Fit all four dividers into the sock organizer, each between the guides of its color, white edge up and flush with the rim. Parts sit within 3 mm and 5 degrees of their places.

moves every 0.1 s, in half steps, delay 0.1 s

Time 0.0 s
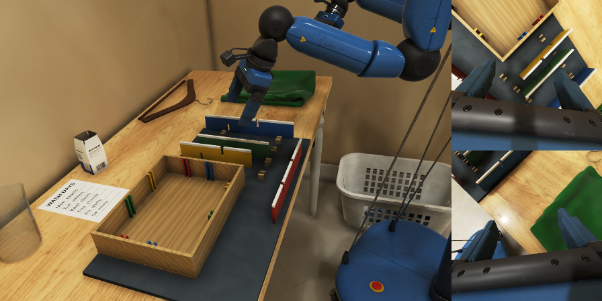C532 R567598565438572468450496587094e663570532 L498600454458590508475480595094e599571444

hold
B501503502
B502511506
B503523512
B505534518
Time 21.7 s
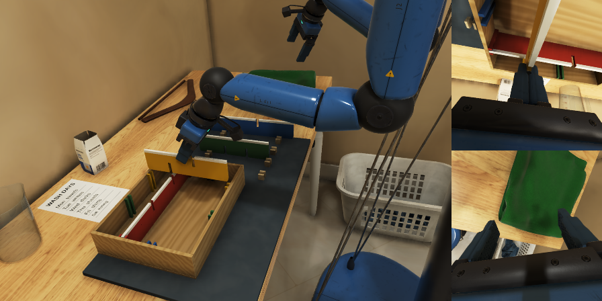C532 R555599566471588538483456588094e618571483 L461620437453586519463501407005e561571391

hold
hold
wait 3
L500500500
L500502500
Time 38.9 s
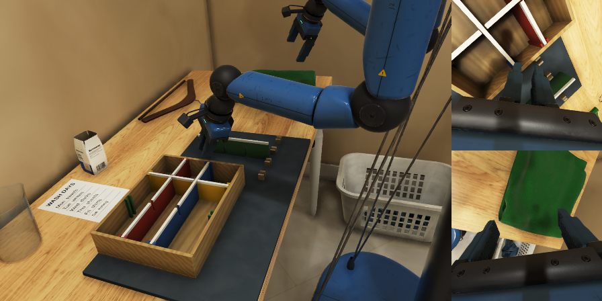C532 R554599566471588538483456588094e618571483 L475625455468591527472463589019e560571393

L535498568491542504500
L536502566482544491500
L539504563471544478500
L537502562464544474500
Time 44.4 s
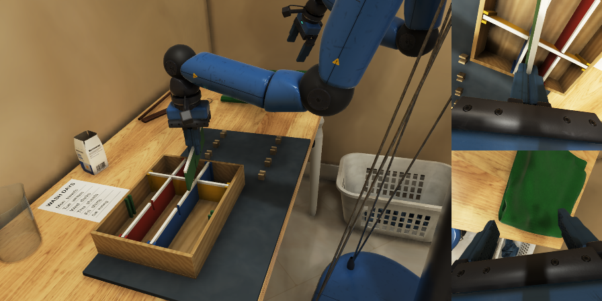C532 R555599566471588538483456588094e618571483 L469619441500600500400500506005e539567403

L474498450499440502500
L473498452500440500500
L473498452500440500500
L474500450500440500500
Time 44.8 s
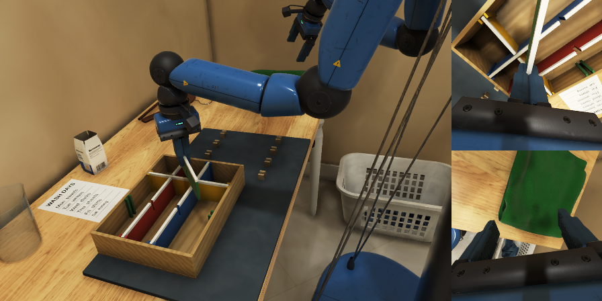C532 R555599566471588538483456588094e618571483 L463619431500600500408500461005e537566401

L474500450500440500500
L473498452500440500500
L475500453498442499500
L478510459498450499500
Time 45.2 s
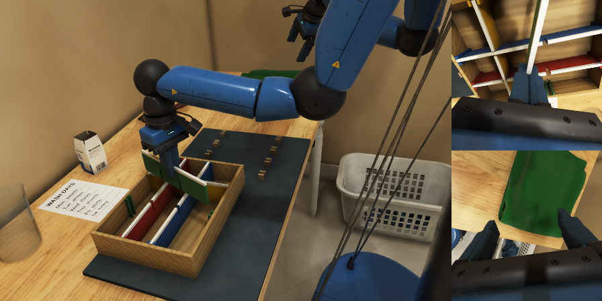C532 R555599566471588538483456588094e618571483 L457619420500600501435501424005e534566398

L483522468499460502500
L491524479499474502500
L497518489500488500500
L497510496500496500500
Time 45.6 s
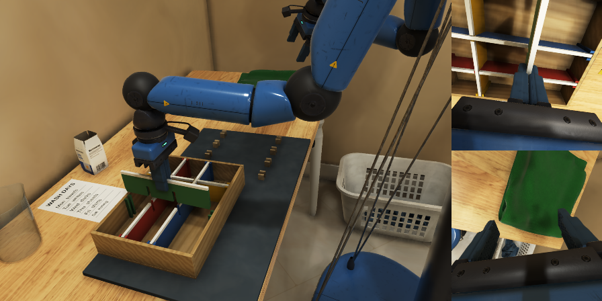C532 R554599566471588538483456588094e618571483 L453623413500600500461500408005e532565397

hold
hold
L502498501
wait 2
L501502498
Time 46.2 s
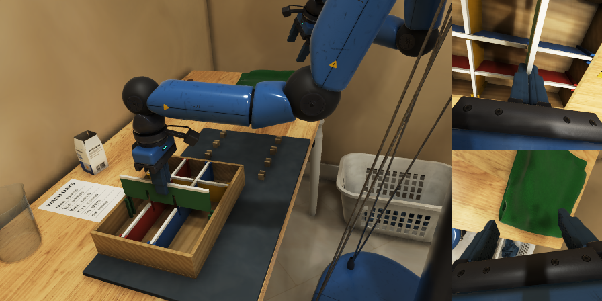C532 R555599566471588538483456588094e618571483 L453624412500600500463500407005e531565397

L501506498
L500508500
L500510500
L500510500
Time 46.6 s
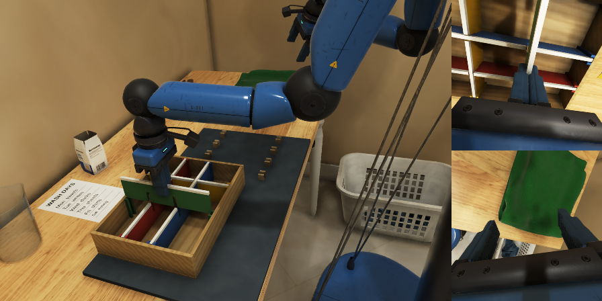C532 R555599566471588538483456588094e618571483 L453625412500600500463500407005e531565397

L500510500
L502510501
L500510500
L500510500
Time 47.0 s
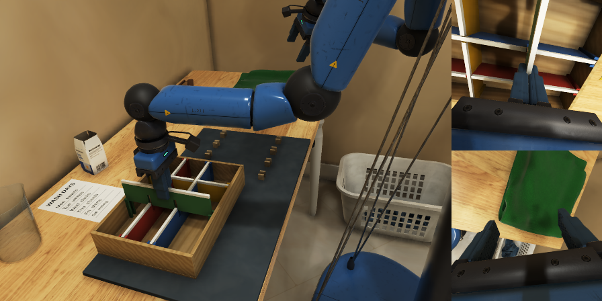C532 R555599566471588538483456588094e618571483 L453628412500600500463500407005e531565397

L500510500
L500510500
L500510500
L500510500
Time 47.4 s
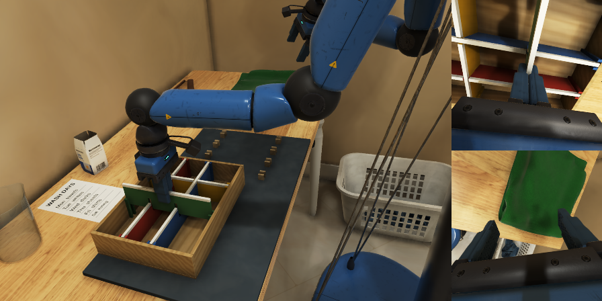C532 R554599566471588538483456588094e618571483 L453631412500600500463500407005e531565397

L500510500
L500510500
L500510500
L500510500
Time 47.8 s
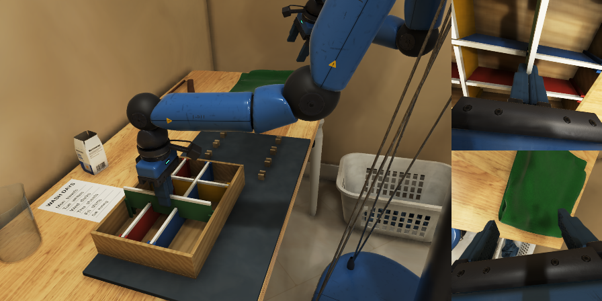C532 R555599566471588538483456588094e618571483 L453633412500600500463500407005e531565397

L500510500
L500510500
L500510500
L500510500
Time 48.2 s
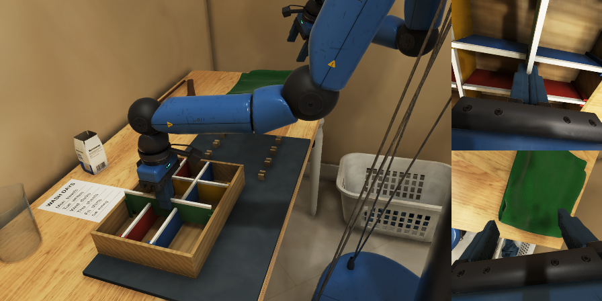C532 R555599566471588538483456588094e618571483 L453635412500600500463500407005e530565397

L500510500
L500510500
L500510500
L500510500
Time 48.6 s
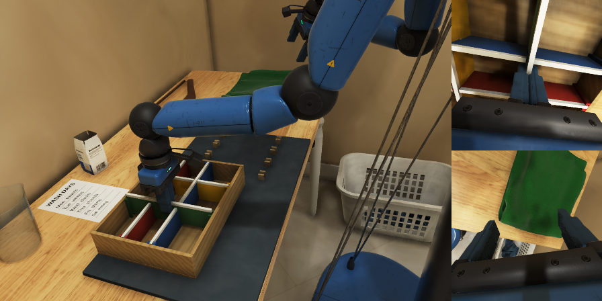C532 R555599566471588538483456588094e618571483 L453638412500600500463500407005e530564397

L500510500
L500510500
L500508500
L500500500
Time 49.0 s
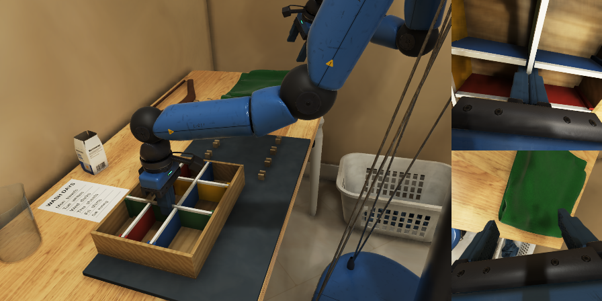C532 R555599566471588538483456588094e618571483 L453640412500600500463500407005e529564397

hold
hold
hold
hold
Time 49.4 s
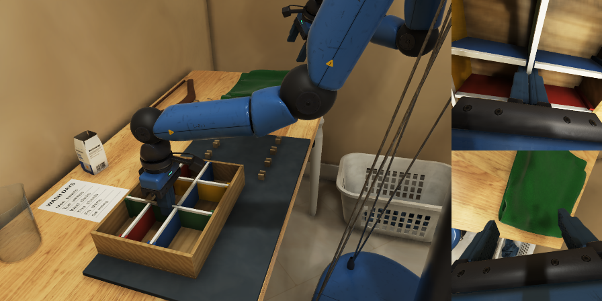C532 R555599566471588538483456588094e618571483 L453640412500600500463500407005e530564397

hold
L500498500500500500540
L500498500500500500540
L500498500500500500540
L500496500500500500540
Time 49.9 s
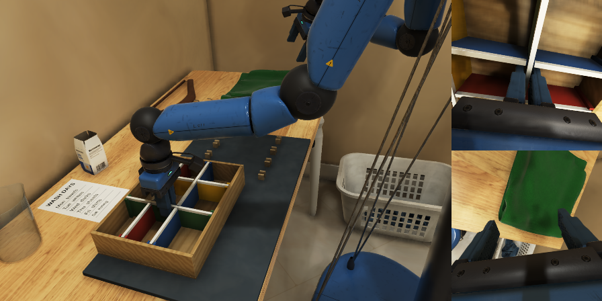C532 R555599566471588538483456588094e618571483 L453640412500600500463500407019e530564397

L500496500500500500534
hold
L500496500
L500482500
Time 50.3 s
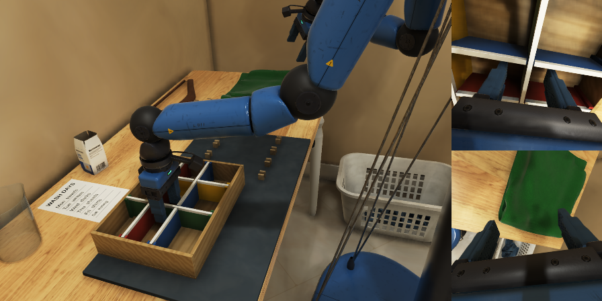C532 R555599566471588538483456588094e618571483 L453640412500600500463500407060e530564397

L501468498
L503444499
L503424499500500504500
L507414499503500515500
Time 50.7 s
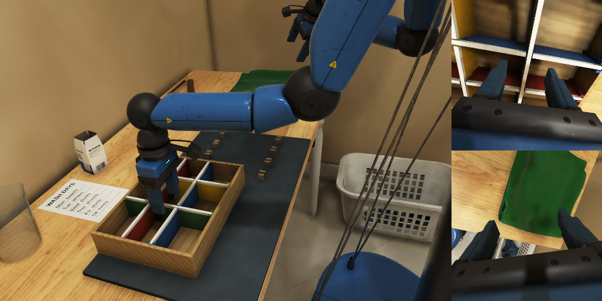C532 R554599566471588538483456588094e618571483 L453630412499600500463500407060e531565397

L515416497505500525500
L525430495506500532500
L531448493507500535500
L535470493507500533500
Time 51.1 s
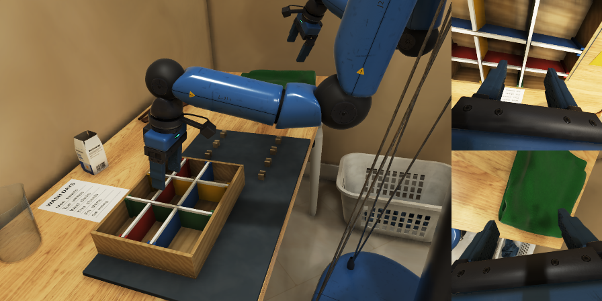C532 R554599566471588538483456588094e618571483 L457614411479598504464496407060e544569394

L537488494507500531500
L533498493505500525500
L528498494503500520500
L520498497503500515500
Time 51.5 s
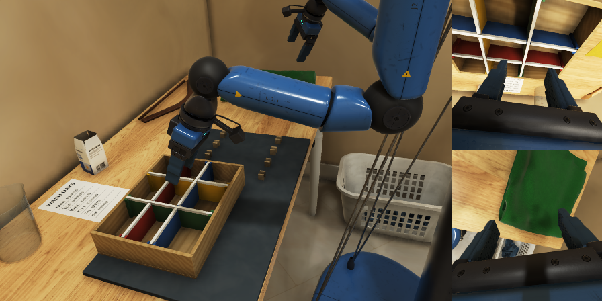C532 R555599566471588538483456588094e618571483 L465611410460591508465492407060e564571390

L512500499502500510500
L505500498502500505500
hold
hold
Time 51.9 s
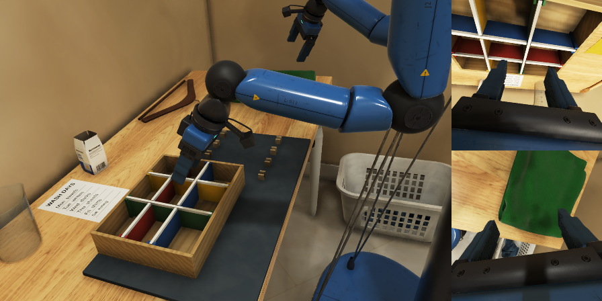C532 R555599566471588538483456588094e618571483 L467611409454588509465491407060e571570389

hold
hold
hold
L499500502
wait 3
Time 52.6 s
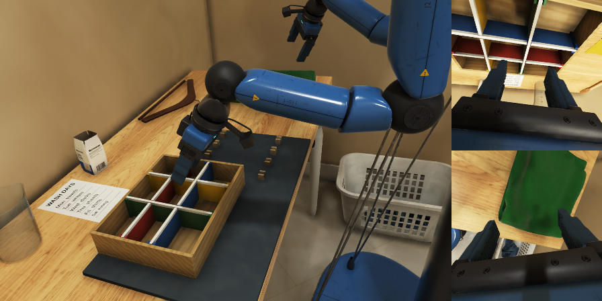C532 R555599566471588538483456588094e618571483 L467611410454588509465492407060e571571389

hold
hold
hold
hold
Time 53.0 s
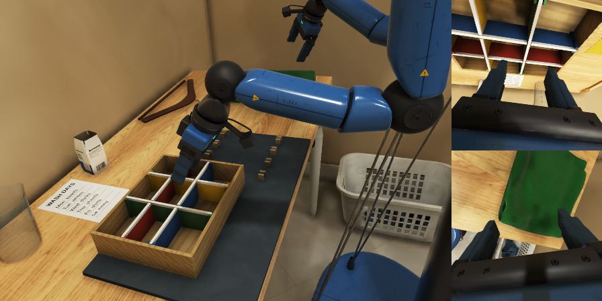C532 R555599566471588538483456588094e618571483 L467611410454588509465492407060e571571389

hold
hold
hold
hold
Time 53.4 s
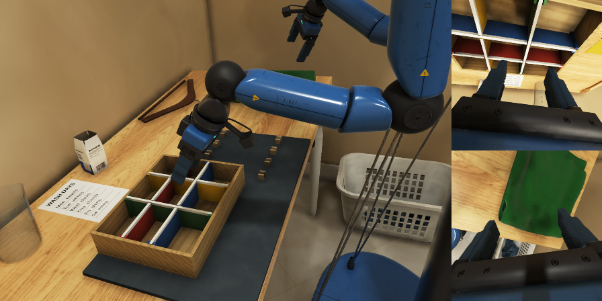C532 R555599566471588538483456588094e618571483 L467611410454588509465492407060e571571389

done
